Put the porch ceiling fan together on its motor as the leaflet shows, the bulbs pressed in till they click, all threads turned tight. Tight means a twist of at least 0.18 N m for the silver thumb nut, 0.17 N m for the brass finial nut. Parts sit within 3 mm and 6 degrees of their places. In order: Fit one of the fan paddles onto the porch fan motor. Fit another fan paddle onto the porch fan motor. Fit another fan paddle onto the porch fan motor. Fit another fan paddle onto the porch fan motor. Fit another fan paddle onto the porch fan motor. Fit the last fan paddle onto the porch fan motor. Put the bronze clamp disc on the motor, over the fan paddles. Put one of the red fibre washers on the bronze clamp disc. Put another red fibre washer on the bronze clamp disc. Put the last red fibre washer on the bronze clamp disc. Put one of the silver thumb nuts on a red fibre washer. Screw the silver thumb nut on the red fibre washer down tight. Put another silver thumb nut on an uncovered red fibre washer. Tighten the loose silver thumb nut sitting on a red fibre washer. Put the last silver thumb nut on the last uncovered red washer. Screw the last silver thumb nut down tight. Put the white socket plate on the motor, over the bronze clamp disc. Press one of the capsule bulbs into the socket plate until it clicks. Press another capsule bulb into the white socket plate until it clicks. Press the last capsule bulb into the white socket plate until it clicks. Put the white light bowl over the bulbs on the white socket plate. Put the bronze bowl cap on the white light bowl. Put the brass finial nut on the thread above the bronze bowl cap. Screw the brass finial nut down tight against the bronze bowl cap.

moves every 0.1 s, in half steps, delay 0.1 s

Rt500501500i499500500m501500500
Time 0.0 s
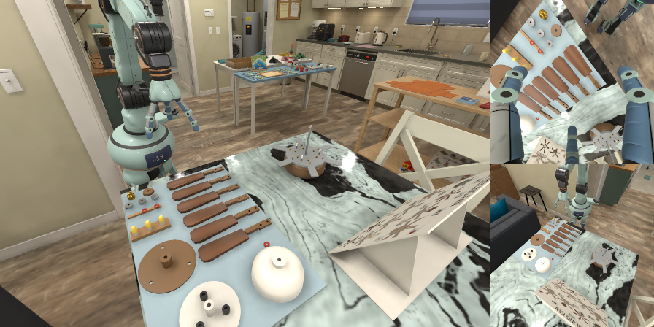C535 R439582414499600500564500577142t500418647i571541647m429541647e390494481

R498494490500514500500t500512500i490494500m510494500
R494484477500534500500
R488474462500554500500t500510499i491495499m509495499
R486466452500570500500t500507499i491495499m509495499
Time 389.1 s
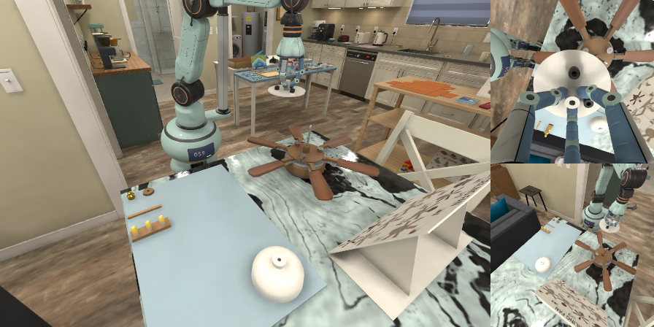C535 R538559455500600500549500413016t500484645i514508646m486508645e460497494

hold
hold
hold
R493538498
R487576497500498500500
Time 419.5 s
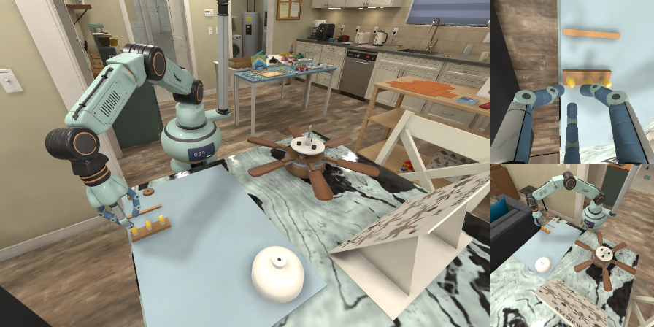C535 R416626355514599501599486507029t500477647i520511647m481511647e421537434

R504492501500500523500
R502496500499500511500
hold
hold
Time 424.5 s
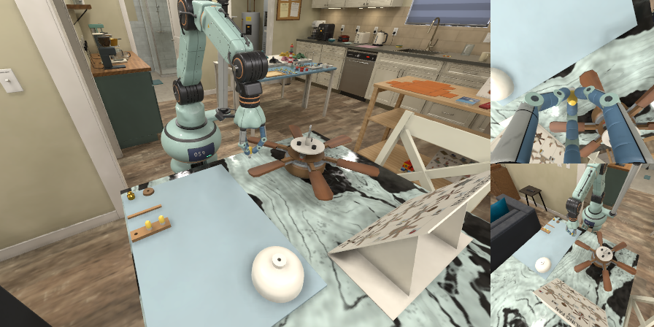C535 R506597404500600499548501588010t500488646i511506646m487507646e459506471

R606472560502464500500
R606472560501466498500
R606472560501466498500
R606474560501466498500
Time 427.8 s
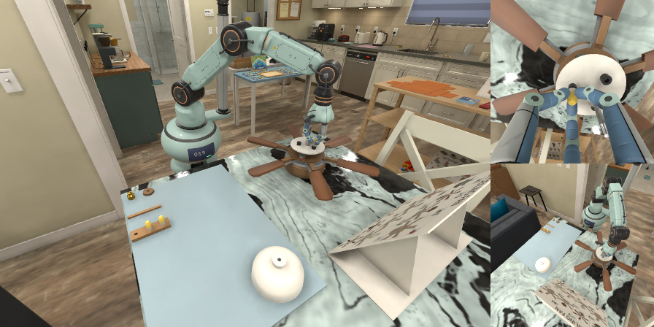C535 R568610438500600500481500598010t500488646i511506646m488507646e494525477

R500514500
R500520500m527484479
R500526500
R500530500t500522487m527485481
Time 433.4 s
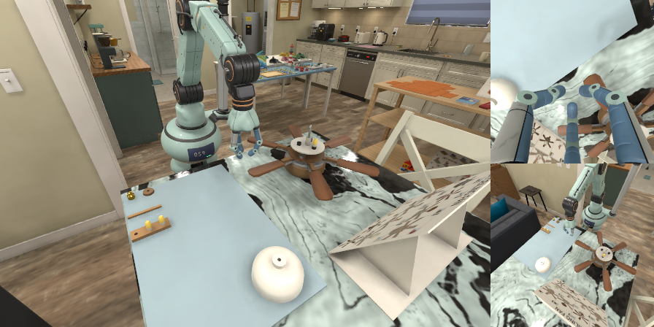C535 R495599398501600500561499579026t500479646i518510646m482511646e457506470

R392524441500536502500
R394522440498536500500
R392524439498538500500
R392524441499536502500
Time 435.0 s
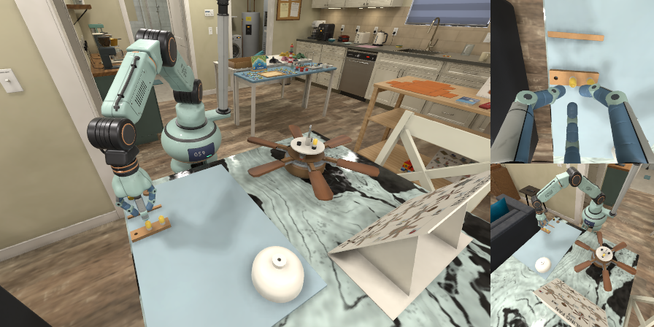C535 R425624360500600500600500508026t500479646i518510646m482511646e431528440

hold
R500520500
R500542500
R500550500
R500542500
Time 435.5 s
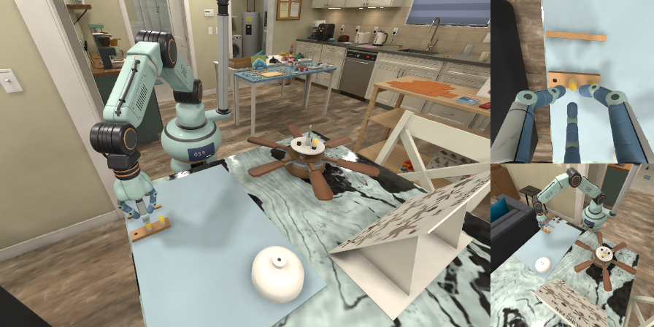C535 R425629360500600500600500508026t500479646i518510646m482511646e431530438

R502532501
R502526501
R500512500
hold
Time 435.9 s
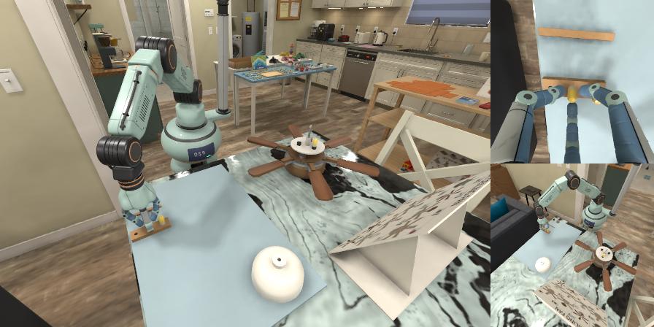C535 R425637360500600500600500508026t500479646i518510646m482511646e431533436

R500500500
hold
Rt500505500i496498500m504498500
hold
Rt500505500m504497500
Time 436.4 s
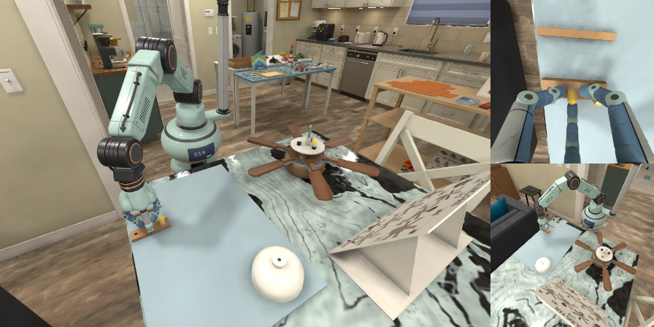C535 R425637360500600500600500508022t500482647i517510646m483510647e431533436

Rt500505500i496498500m504497500
Rt500505500i496498500m504497500
Rt500505500i496498500m504498500
Rt500502499i498498499m503498499
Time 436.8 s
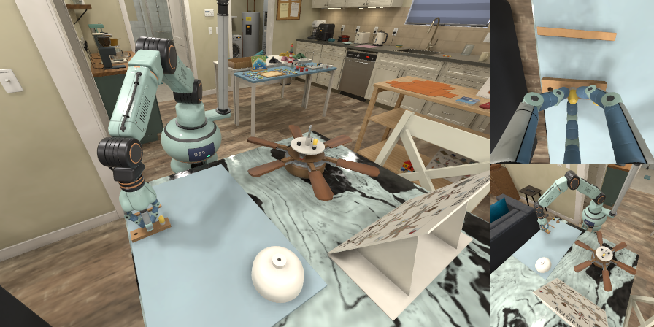C535 R425637360500600500600500508013t500487647i513508647m487507647e431533436

Rt500505497i493495496m508495495
Rt500509494i488492492m513492491
Rt500511494i486493492m514492491
Rm512493493
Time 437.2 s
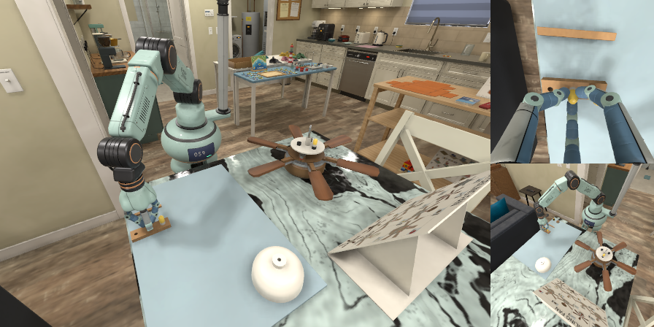C535 R425637360500600500600500508011t500487646i513507646m489506646e431533436

Ri487494493
Rt500510495
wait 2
R500488500
R500472500
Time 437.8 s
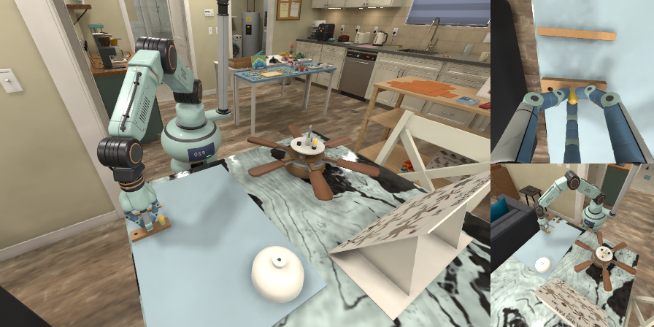C535 R425637360500600500600500508011t500488646i512507646m488506646e431533436

R505446505
R515424511
R542422528502498500500
R569434544502496500500
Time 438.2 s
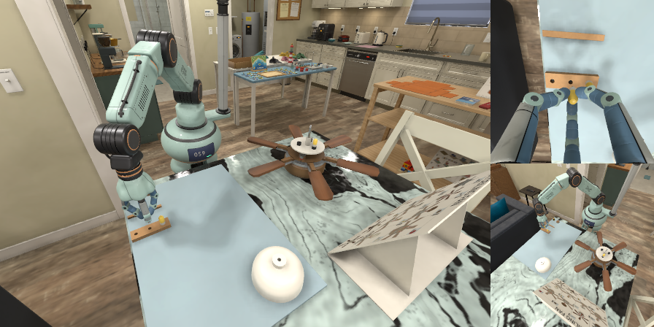C535 R427626361500600500600500508011t500488646i512507646m488506646e432528440

R589450558500494500500
R597464564500494500500
R600468567502494500500
R599470565
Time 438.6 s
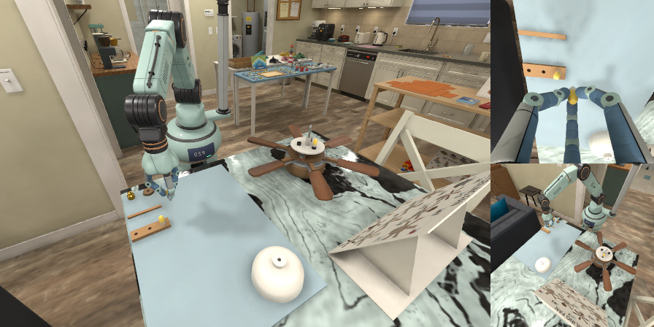C535 R445614373500600499599501512011t500488646i512507646m488506646e440515452

R601470565501496498500
R601470565501494498500
R601470565502494500500
R599470565502494500500
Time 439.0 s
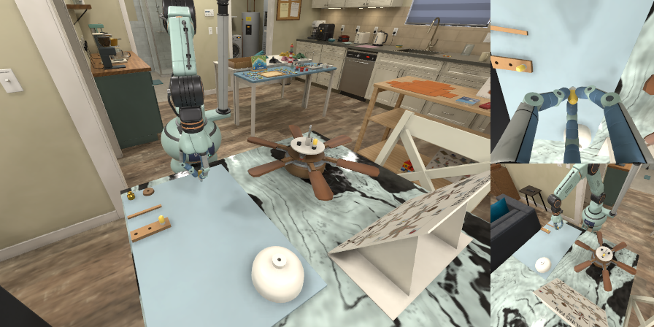C535 R467608387500600499599500516011t500488646i512507646m488506646e448507464

R600470567502494500500
R599470565502494500500
R601470565501494498500
R601470565501494498500
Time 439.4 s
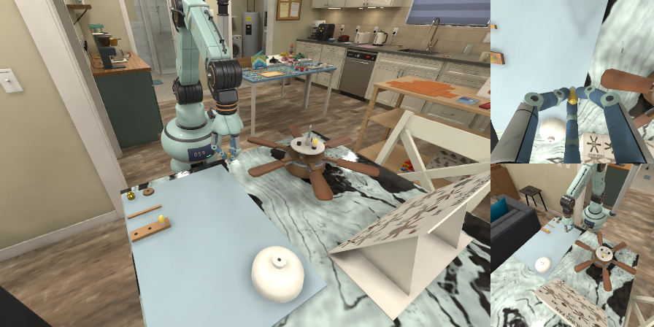C535 R489601402499600499598501520011t500488646i512507646m488506646e453503473

R602470567
R602470567502496500500
R599470565501494498500
R599470565501494498500
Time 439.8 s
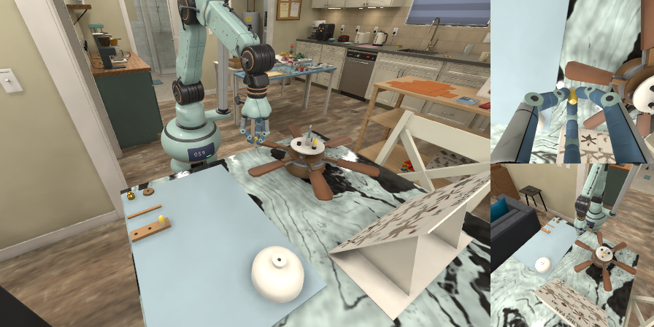C535 R511594417499600499597501524011t500488646i512507646m488506646e459502479

R599470565502494500500
R601470565502494500500
R602472567501494498500
R600472567501494498500
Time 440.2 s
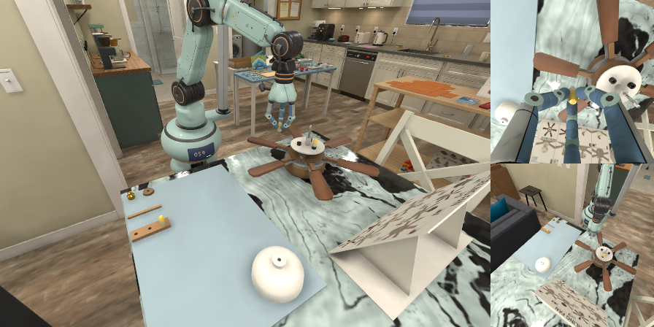C535 R533588431499600500596501528011t500488646i512507646m488506646e467503482

R600476567502494500500
R599484565502494500500
R594506561
R582530555500496498500
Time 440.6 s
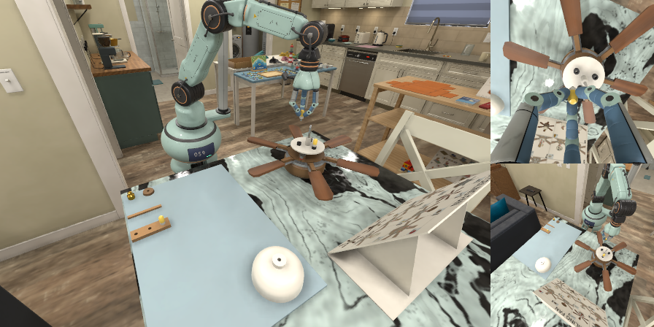C535 R555582446499600500595501532011t500488646i512507646m488506646e479509485

R553558536
R522578515
R504574501
R500556498
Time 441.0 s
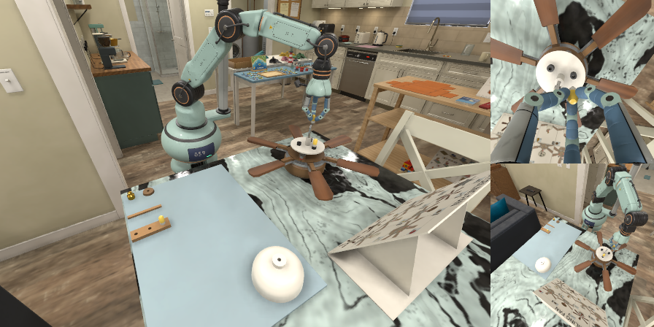C535 R567594454499600500594501534011t500488646i512507646m488506646e489516486

R500530500
hold
hold
hold
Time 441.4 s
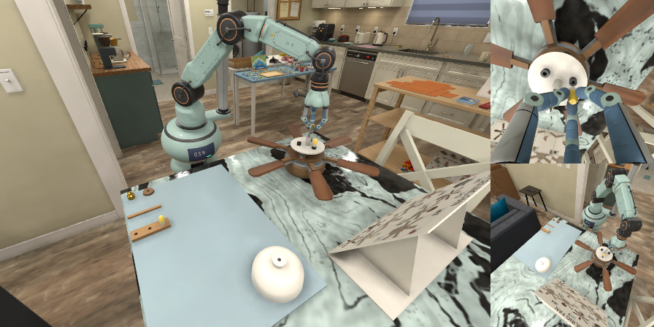C535 R567601454500600500594500534011t500488646i512507646m488506646e490517485

R500510500
R500520500500498500500
R500522500
R500520500
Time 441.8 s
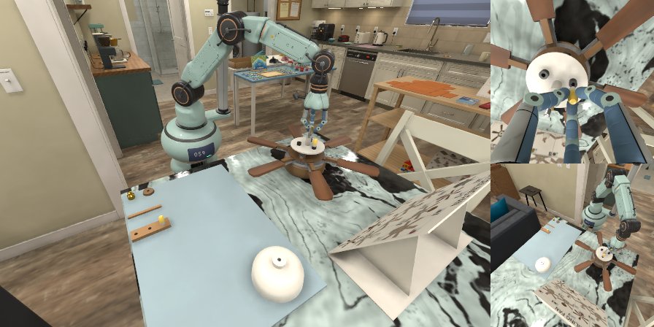C535 R567604454500600500594500535011t500488646i512507646m488506646e490517485

R500518500i486493492
R500514500
R500510500
R500508500
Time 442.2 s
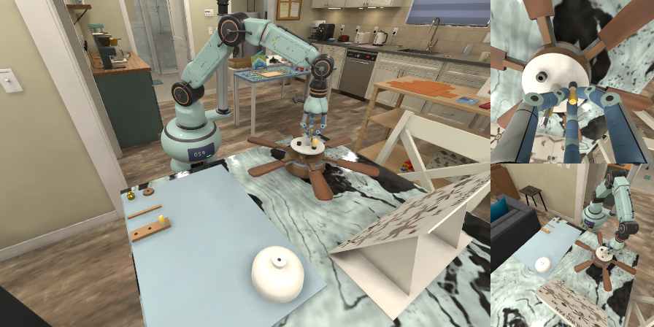C535 R568608454500600500594500535011t500488646i512507646m488506646e491518484

hold
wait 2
R500502500t500516491i480489486m519489488
R500506500t500521487i473485480m525486482
R500510500t500521487i473485479m526485481
